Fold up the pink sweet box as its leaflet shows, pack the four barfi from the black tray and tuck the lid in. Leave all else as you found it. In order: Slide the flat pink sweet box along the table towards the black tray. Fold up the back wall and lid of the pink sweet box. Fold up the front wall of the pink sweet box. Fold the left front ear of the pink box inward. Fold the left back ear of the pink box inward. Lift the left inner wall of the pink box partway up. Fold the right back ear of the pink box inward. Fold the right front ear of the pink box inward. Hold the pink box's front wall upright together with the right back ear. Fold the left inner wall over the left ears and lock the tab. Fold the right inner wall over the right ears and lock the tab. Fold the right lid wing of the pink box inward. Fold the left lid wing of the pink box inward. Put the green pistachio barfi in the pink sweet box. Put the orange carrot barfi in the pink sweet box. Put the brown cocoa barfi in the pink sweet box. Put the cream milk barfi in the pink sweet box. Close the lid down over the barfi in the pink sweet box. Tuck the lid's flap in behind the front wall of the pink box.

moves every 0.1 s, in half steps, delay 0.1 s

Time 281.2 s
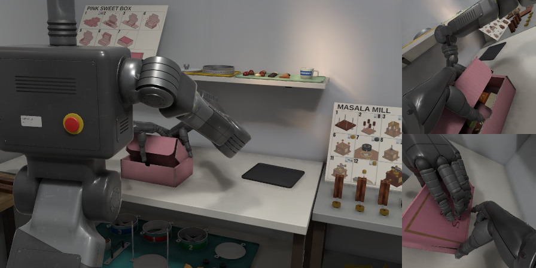C515 R478613609497597475419512557073t514487623i516605624m506544574r490540566l479539560e520576537 L461605592536591519420541457096t516511623i521394624m504394625r488393622l472396602e345570577

hold
Lt496496501
hold
Rt502514503
Ri500499500 Lt496495501i502502500
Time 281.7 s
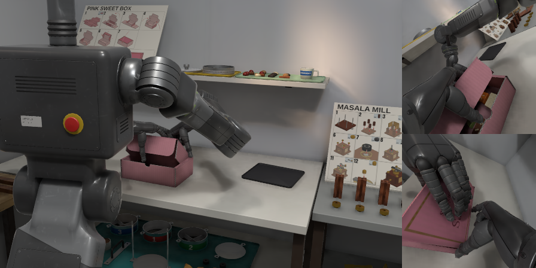C515 R478613609497597475419512557072t514488623i516606623m506544574r490540566l479539560e520576537 L461605591536591519420541457096t515512623i521395624m504394625r488393622l472396602e345570577

Lt496494501i502501500
hold
Rt502514504 Li502500500
hold
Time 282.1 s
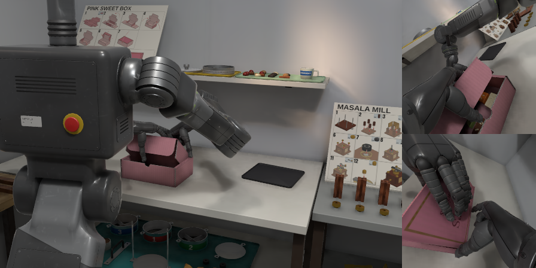C515 R478613609497597475419512557072t515488623i515606623m506544574r490540566l479539560e520576537 L461605592536591519419541457096t515510623i521395624m504394625r488393622l472396602e345570577

Li502500499
Lt497497500
Li502499499
hold
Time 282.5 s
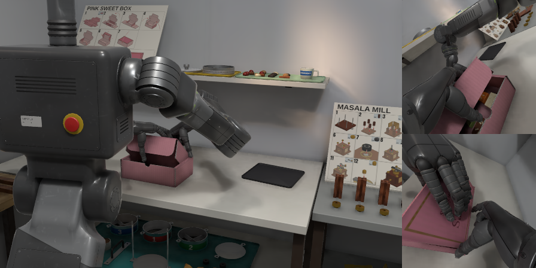C515 R478613609497597475419512557072t515487623i515606623m506544574r490540566l479539560e520576537 L461605591536591519419540457096t515509623i521394624m504394625r488393622l472396602e345570577

Lt497498500
Li502498499
Ri501499500
Ri501498501
Ri501496501 Li502498499
Ri501495502
Rt503515504i501494502
Ri501494502
Ri501493502 Li502497498
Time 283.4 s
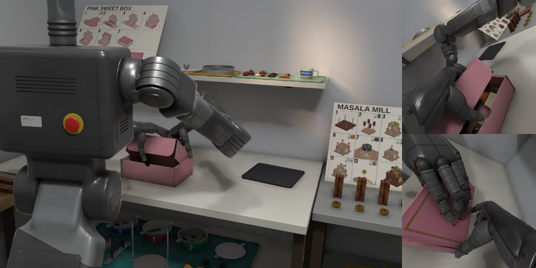C515 R478613609497597475419512557071t515487623i515603624m506544574r490540566l479539560e520576537 L461605591535592519419540457096t515508623i521393624m504394625r488393622l472396602e345570577

hold
Ri501494502 Lt497499499
Rt502516503i502494501
Ri502494501
Lt496499500
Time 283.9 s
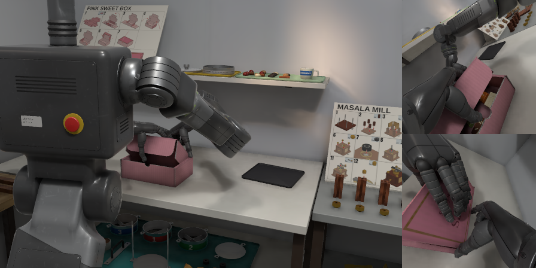C515 R478613610497597475419512557069t516488623i515599625m506544574r490540566l479539560e520576537 L461605591535592518419540457096t515508622i522393623m504394625r488393622l472396602e345570577

Lt497500500
Li500497498
Rt500515504i501495502
Rt500514504i502494502
hold
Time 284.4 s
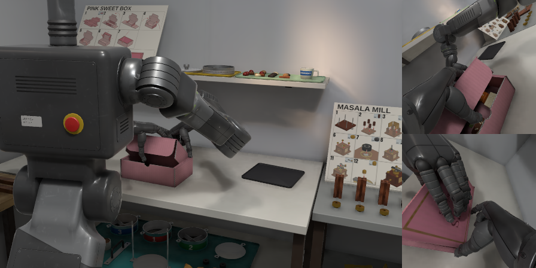C515 R478613610497597475419512557068t516488623i515598625m506544574r490540566l479539560e520576537 L461605591535592518419539457096t515509622i522393623m504394625r488393622l472396602e345570577

hold
Rt500515504i502495501
Ri502496501 Li500497498
Li500497498
Ri502497501
hold
Rt499516504
Ri502497500
Rt499516503i502498500
